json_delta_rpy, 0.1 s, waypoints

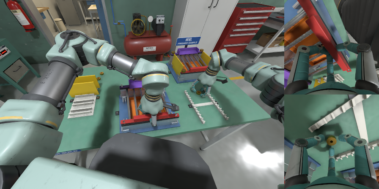R 644 -268 826, 0 0 -100, -77 64 0, 43, tips 0 -29 147, 25 15 146, -26 15 147. L 353 24 897, 0 0 -100, -94 -35 0, 13, tips 0 20 133, 8 -9 129, -6 -9 128. Base. Camera 104 14 1334, 65 13 -75, 19 -98 0

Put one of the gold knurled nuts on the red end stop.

{"right": {"position": {"x": -0.5, "y": -0.1, "z": -7.7}, "thumb": {"thumb_x": 0.0, "thumb_y": -0.1, "thumb_z": -0.5}, "index": {"index_x": 0.3, "index_y": 0.1, "index_z": -0.1}, "middle": {"middle_x": -0.4, "middle_y": 0.1, "middle_z": -0.2}}, "left": {"position": {"x": 0.0, "y": -0.1, "z": -7.4}, "rotation": {"roll": -0.2, "pitch": 0.4, "yaw": 0.0}, "grip": 0.00, "thumb": {"thumb_x": 0.0, "thumb_y": -15.1, "thumb_z": -10.0}, "index": {"index_x": -3.9, "index_y": 12.0, "index_z": -6.0}, "middle": {"middle_x": 4.5, "middle_y": 8.4, "middle_z": -5.6}}}
